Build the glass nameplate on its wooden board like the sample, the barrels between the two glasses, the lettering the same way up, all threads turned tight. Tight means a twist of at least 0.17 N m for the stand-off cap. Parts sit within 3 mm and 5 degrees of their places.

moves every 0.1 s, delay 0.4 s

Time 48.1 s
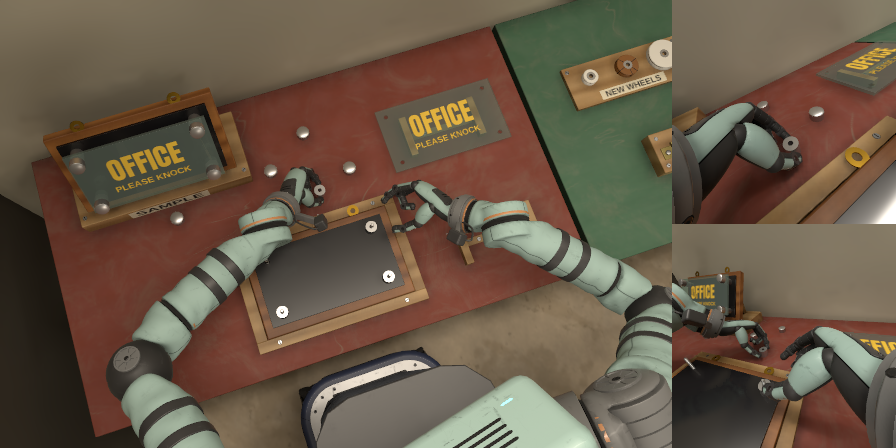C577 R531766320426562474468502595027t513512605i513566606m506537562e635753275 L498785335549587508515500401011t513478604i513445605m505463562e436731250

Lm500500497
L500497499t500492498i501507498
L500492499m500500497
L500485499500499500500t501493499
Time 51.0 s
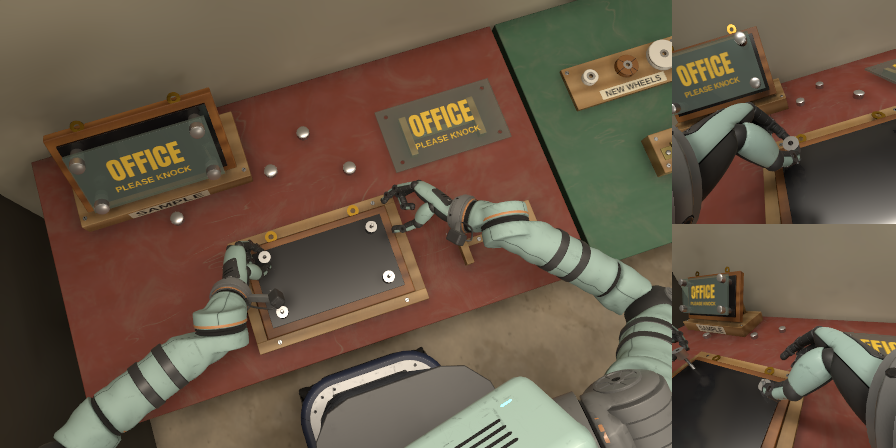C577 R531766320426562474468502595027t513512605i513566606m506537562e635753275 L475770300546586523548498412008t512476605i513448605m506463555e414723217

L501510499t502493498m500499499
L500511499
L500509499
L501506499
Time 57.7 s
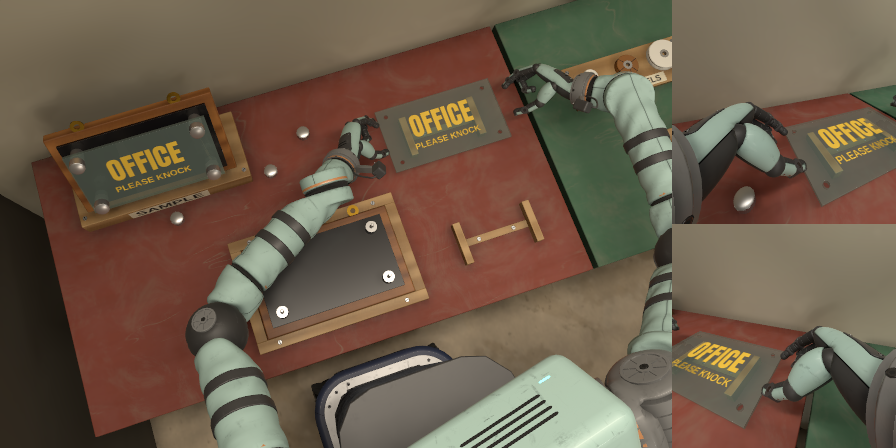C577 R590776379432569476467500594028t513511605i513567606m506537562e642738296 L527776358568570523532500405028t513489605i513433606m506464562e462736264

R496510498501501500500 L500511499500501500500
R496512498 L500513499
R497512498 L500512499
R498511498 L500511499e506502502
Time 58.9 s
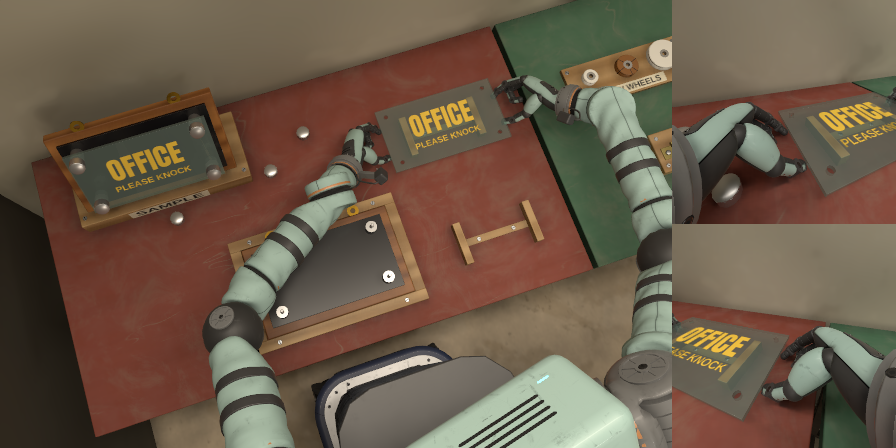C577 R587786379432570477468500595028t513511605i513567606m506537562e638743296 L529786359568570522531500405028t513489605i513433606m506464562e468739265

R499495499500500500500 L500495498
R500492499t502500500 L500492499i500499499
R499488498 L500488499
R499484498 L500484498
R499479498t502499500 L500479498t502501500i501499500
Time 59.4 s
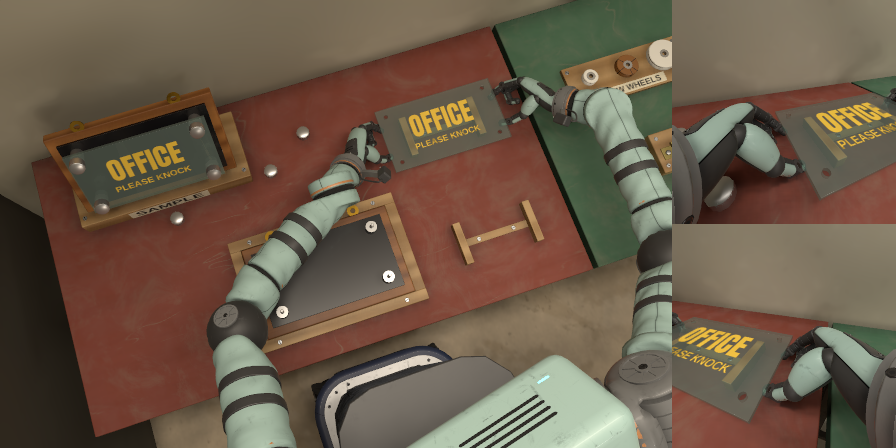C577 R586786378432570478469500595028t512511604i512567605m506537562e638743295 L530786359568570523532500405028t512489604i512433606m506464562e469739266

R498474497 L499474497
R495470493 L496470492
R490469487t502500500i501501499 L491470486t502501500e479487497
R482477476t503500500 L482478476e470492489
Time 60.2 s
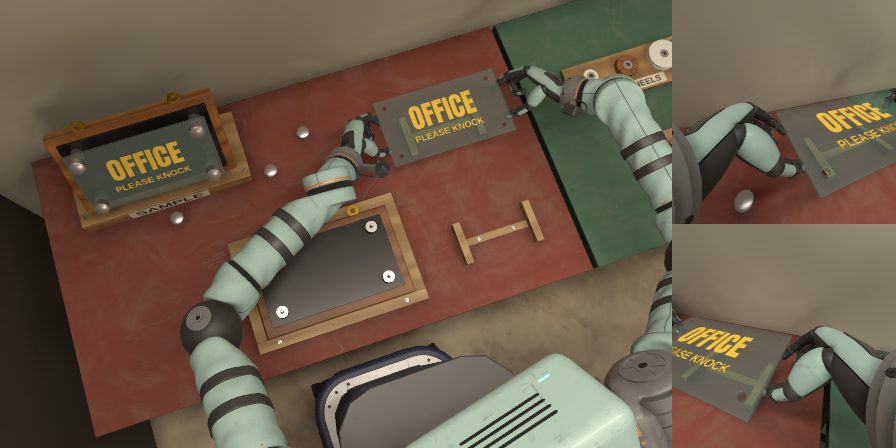C577 R583770375432570478469500595028t512511604i513567605m506537562e646738294 L527770356568570523532500405028t512489604i513432605m506464562e461733265

R471499462 L471499462
R470498463 L472499462
R470498462 L472499461e472489465
R470498462 L471499461t503500500
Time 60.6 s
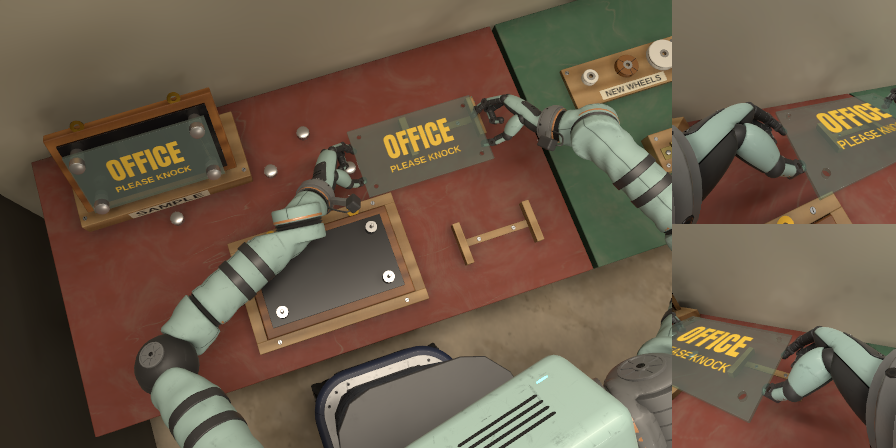C577 R571768358432570478469500595028t513511604i513568605m506537562e654736288 L514768340568570523532501405029t512489604i512432606m506464562e445735253

R470498462 L471499462
R470498462 L472499462
R471498463t502499501 L472499462
R471499464 L473499463
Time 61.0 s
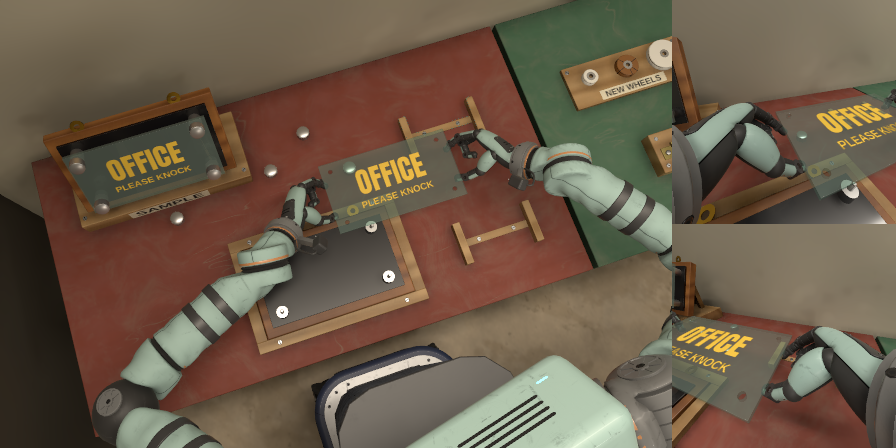C577 R558768342432570478469500595029t513511604i513568605m506537562e655739285 L501768323568570523532501405029t512489604i513432605m506464562e432733237

R472499465i499500500 L474499465
R476499469i499500500 L477499468t502500501
R479500473i500501500 L481499472
R483501479i501499500 L485500478
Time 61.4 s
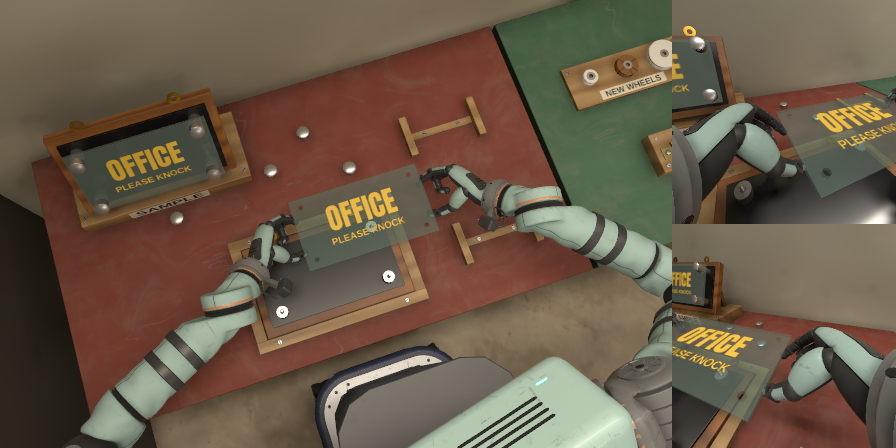C577 R545768326432570478469500595029t513510605i513568605m506537562e650748281 L488768307568570523532500405028t513489604i513432605m506464562e423726218

R487502483t501504499i501494499m500500499 L488501482
R490506486t501506499i501493499m500500497 L491506486
R492510489t501507499 L493509489t502500500
R495510493t501504499i501498500m500500497 L496509493
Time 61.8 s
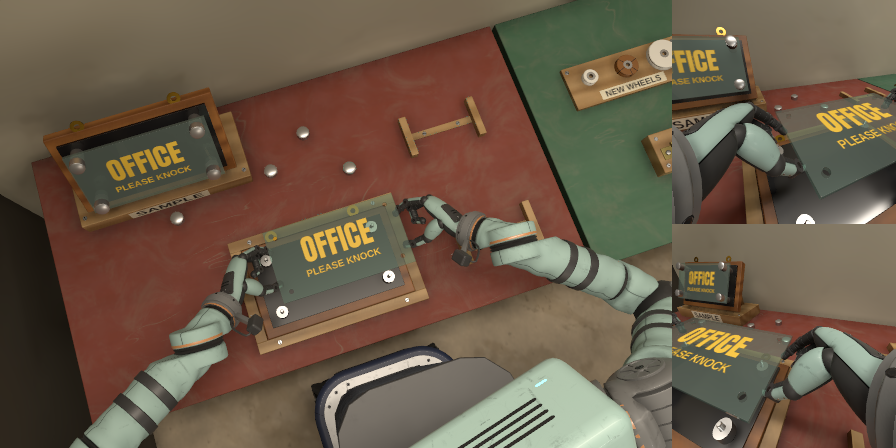C577 R535768313432570478469499595030t512510605i512568605m506537562e641757278 L478768294568570523532500405029t513489605i513432605m506464562e418717203

R499509497t501501500i501500501m500500497 L500508497t502499499
R501506499t501499500i501501500m500500498 L501504499
Ri500501500m499500500
R500500500t501498500i500501500m500500502
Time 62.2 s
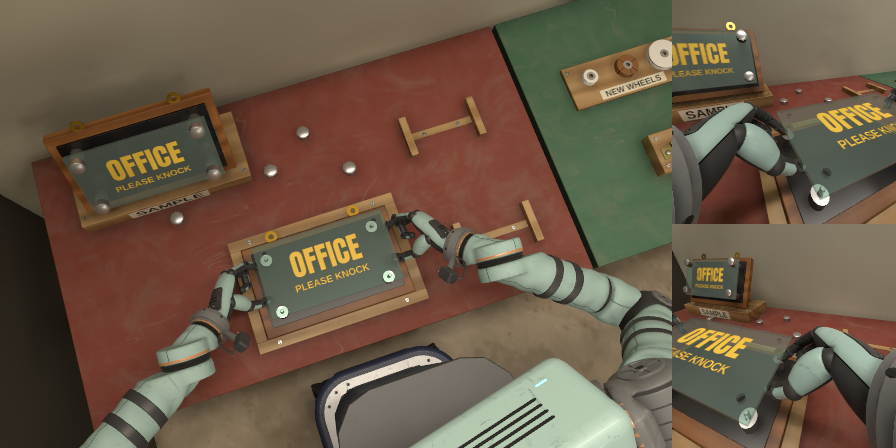C577 R531771307432570478469500595023t512515604i513563604m506537559e637762274 L474771288568570523531500405029t513489605i513432605m506464562e418713197

Ri500502500
Rm500500502
R501501500 L502500499i501501500
R502503500500499500500m500500502 L503502498
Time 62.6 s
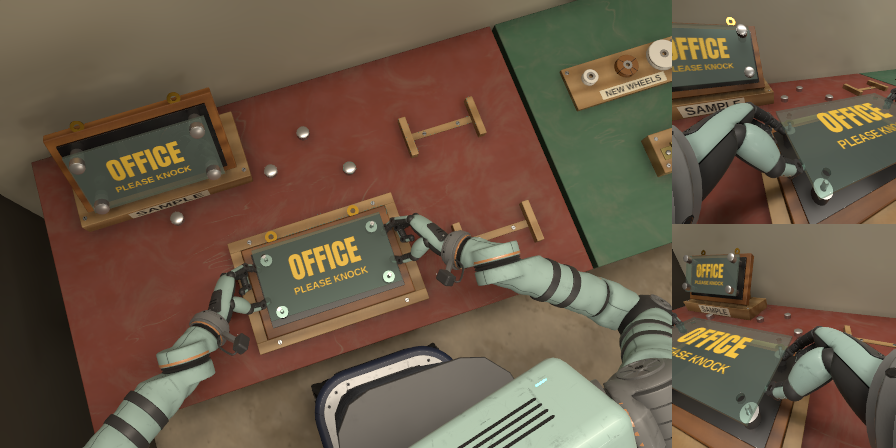C577 R530773307432570478469500595023t512514604i512564605m505537557e636763272 L474773288568570523531500405028t513489604i513432605m506464562e418715197

R502504500t501498501 L503504498500499500500t501501501
R502504500500499500500 L503504498
R501504500 L502504498
R500504500t501499500 L502503499
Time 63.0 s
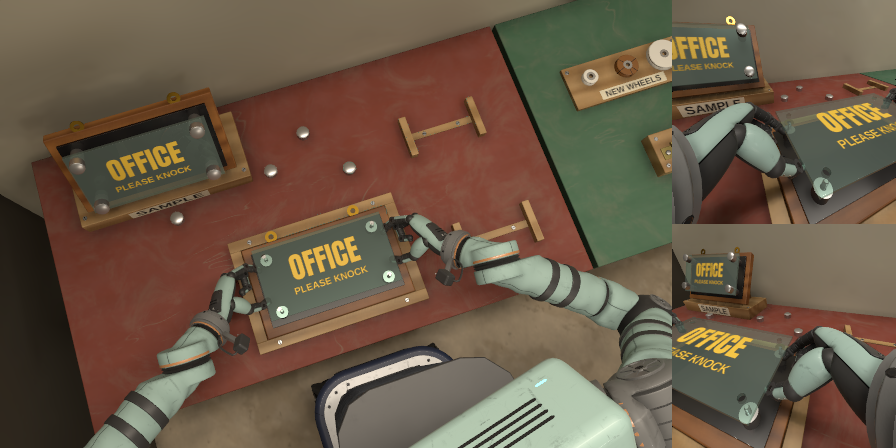C577 R530774307432570478469500595025t512514604i512565605m505537560e636763272 L474774288568570523531500405028t513489604i513432605m506464562e418715197

R501504499 L502503500i499500500
R501504499 L501504499i499500500
R500505499 L501505499
R501506499 L501506499t502499499i501500500
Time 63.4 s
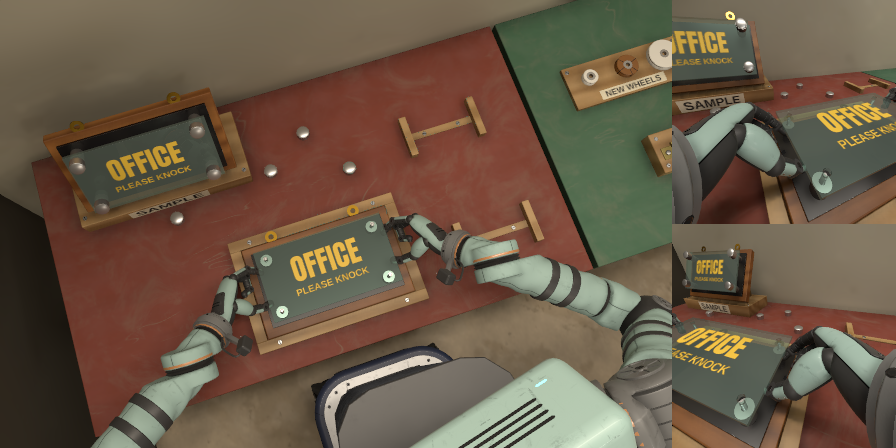C577 R531776308432570477468500595026t511513605i512565605m505537561e637763272 L475776288568569523532500405029t513490605i513433605m506464562e419718196

R501506499i501501501 L501505499
R500504500 L502503499
L502501499
L501500499
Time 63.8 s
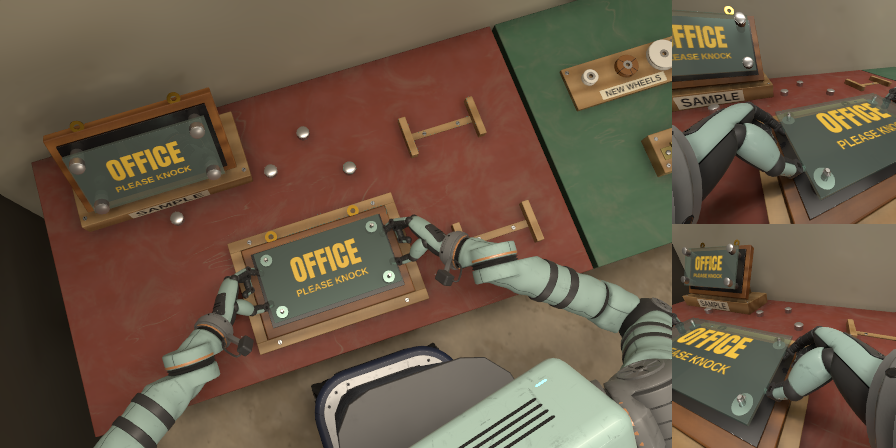C577 R531779307432570477468500595026t511513604i512566605m505537561e637763271 L475779288568569523532500405029t512490605i512433605m506464562e420720196

R501500499
Lt499500500
hold
hold
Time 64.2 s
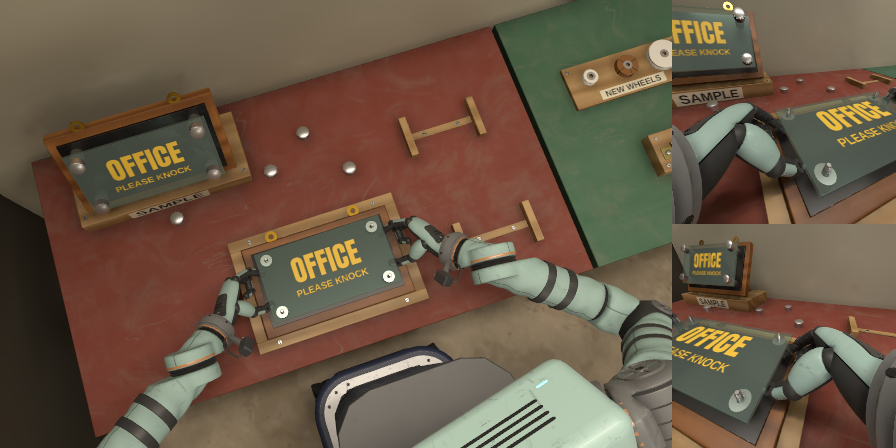C577 R531781307432569477468500595027t513512605i513567606m505537561e637764270 L475781288568569523532500405028t514489604i513433605m506464562e420722196

L502499500
hold
Lt499501501
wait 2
R504499501 L498499499t499503500i500497500
R508499502t499499500i499501500m500500501 L494499497t498503500i499497500
R509498502t499498500i499502500 L492497497i499497500
R509495502t499497500i500503500m500500501 L492494497
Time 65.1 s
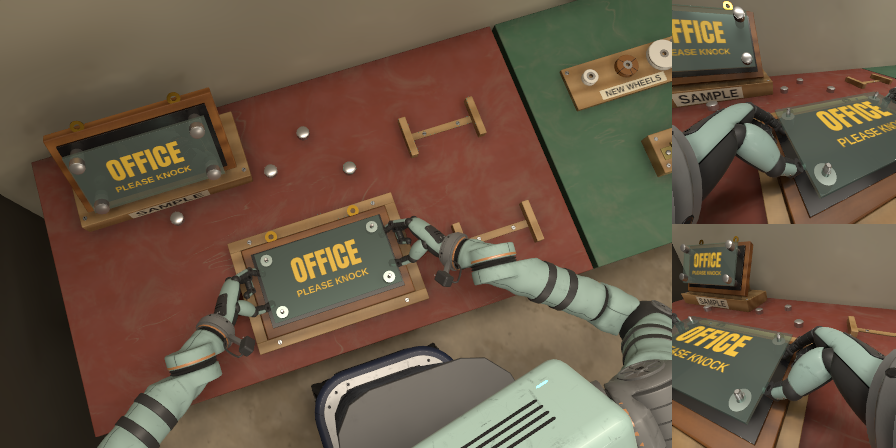C577 R531781307432570477468500595027t514512605i513567606m505537561e637764270 L475781288568569523532500405028t514489605i513433605m506464562e420722196

R509486502 L492486497i500501500
R509477502 L493477496t500499500
R510471502 L493470496t501499500
R510469502 L492468497
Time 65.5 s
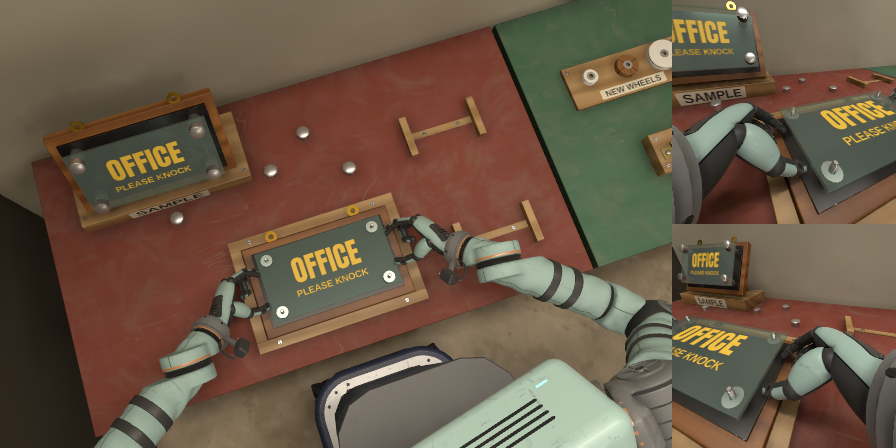C577 R533781308432570477468500595028t513511605i513567606m505537562e640762270 L473781287568569523532500405032t513491605i512430605m506464562e420720195

R508474502 L494474497
R505481502 L496482498
R503490501 L498490499
hold
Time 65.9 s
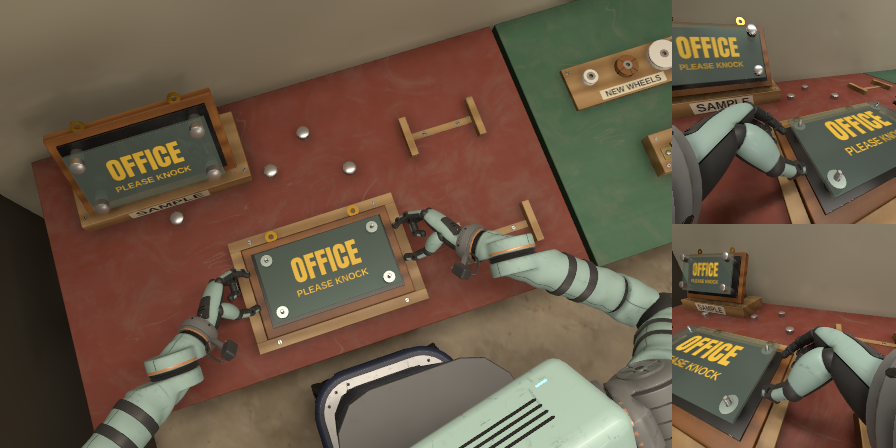C577 R537772310432570477468500595031t513509605i513569606m505537562e643758274 L469772286568570523532500405031t512491605i512431605m506464562e418709194

hold
hold
R495499502t500499500i500501500 L498499501499496501500t500501500i500499500
R489499506501500499500 L494500504498492501500
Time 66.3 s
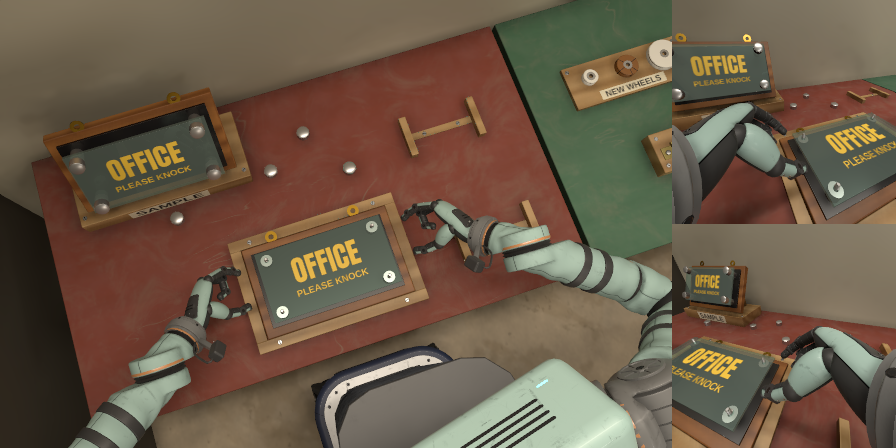C577 R540764311432570477468500595031t513509605i513569606m505537562e646755277 L466764285568570523532500405031t513491605i512431605m506464562e417700193

R485500510501500497500t500499500 L490501508498489502500
R481501512501500497500 L487501511498486502500e501516500
R476501515501500497500 L485501512497483502500e501516502
R473501518501500496500 L485501512497482503500e501518504
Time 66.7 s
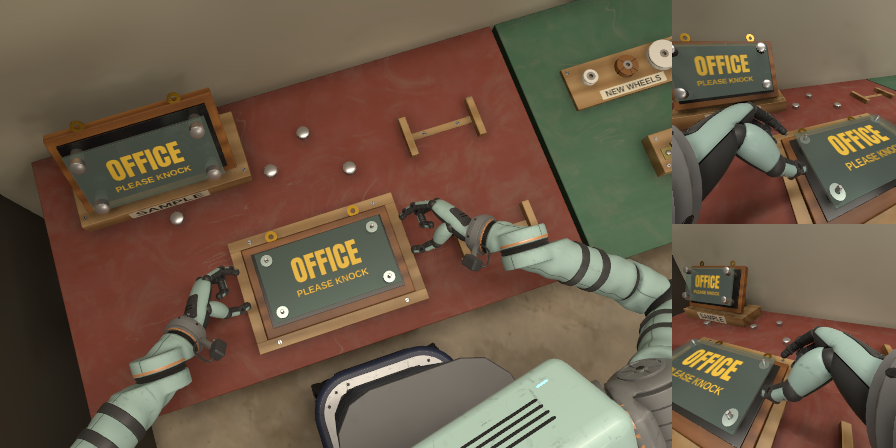C577 R538764311432570477468500595032t513509605i513570606m505537562e645755278 L465764286567570525536499407031t513491605i512430605m506464562e417701193

R471501519502500496500 L485501512497482503500
R470501519502500496500 L485501513497482503500
R470501519502500496500 L484501513497482503500
R470501519502500497500 L485502513496482503500
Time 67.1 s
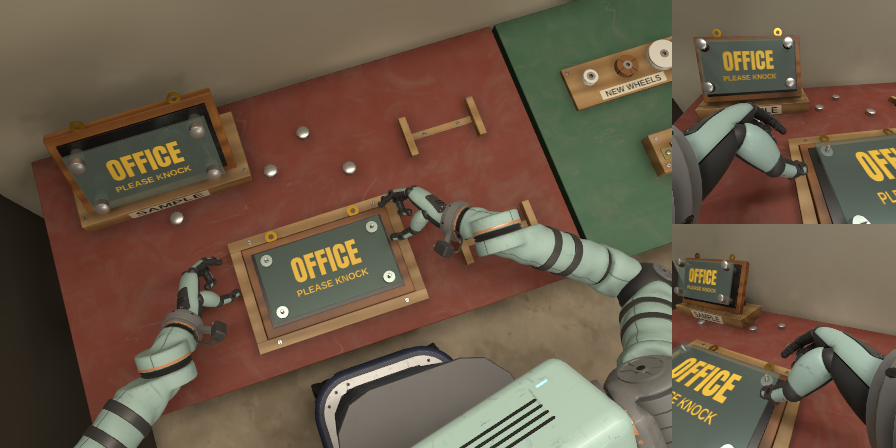C577 R528765318436574478468500595032t513508605i513570606m505537562e634756285 L459765291558573536556496417032t513492605i512430605m506464562e418707192

R470501520502501497500 L485501513496482504500
R471501520502501496500 L485501513497482504500
R471501520502500496500 L485502514497482503500
R471501520502500496500 L485502514496482503500
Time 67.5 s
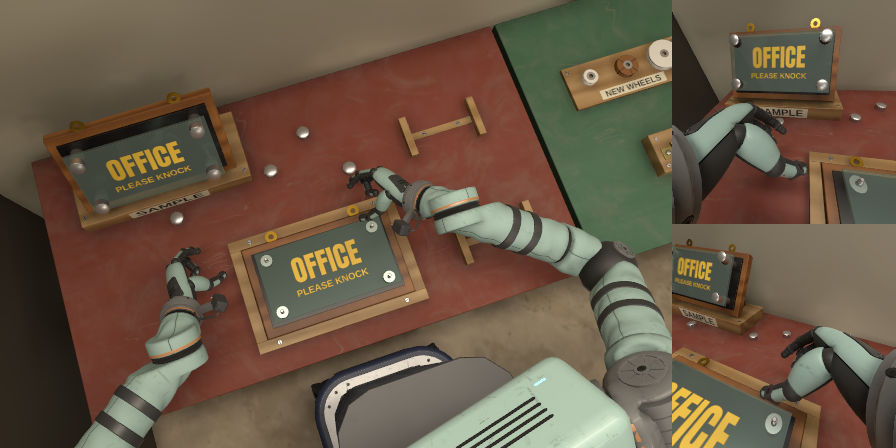C577 R514767327441578479467500594032t513508605i513570606m505537562e619755293 L451767298543577546577495436032t513492605i512430605m506464562e418715196

R470501520501501496500 L487501512496482503500
R471502519502501496500 L489501511497482504500e509516526
R473504518502500496500 L491501509497482504500e512519526
R476507516502500496500 L493502508497482503500e518528523
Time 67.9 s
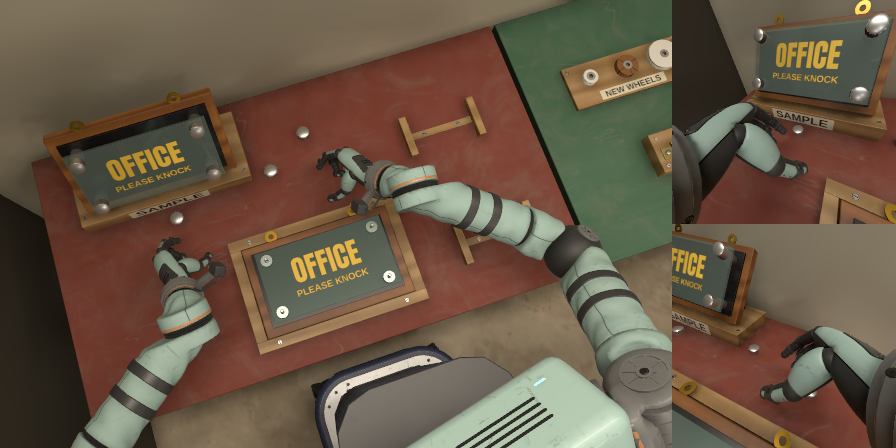C577 R500768336446582481467500594032t513508605i513570606m505537562e603751299 L443768304526582551592496460032t513492605i512430605m506464562e420724204

R483511512 L491507510497487502500e520530518
R490513508 L488513511498492502500e517524513
R495512503 L491515507e514520506
R499509500 L496514503500499501500e512517500
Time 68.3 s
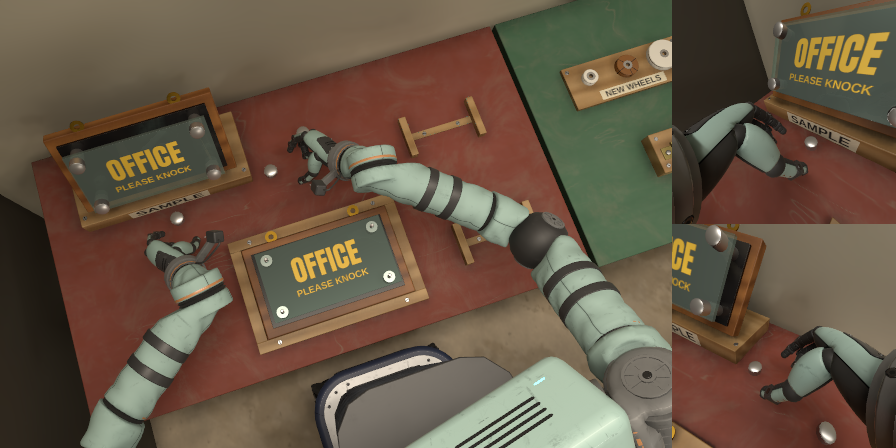C577 R487771344452586483467501594033t513508605i513570606m505537562e587744303 L437770309508585551599498487032t513492605i512430605m506464562e424732215

R501504499 L500508500e508510500
hold
hold
hold
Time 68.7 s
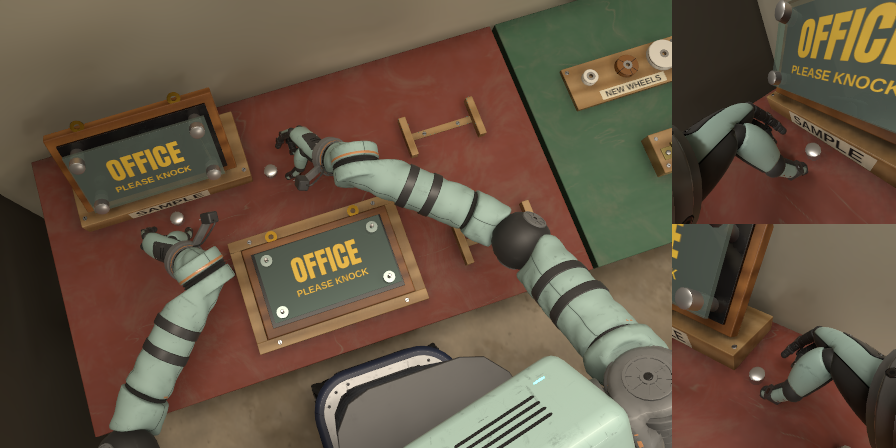C577 R482777347453587484467500594033t513508605i513570606m505537562e580741302 L432776313502587549600499497032t513492605i512430605m506464562e431743220

hold
hold
R502498499 L501498499
R503498499
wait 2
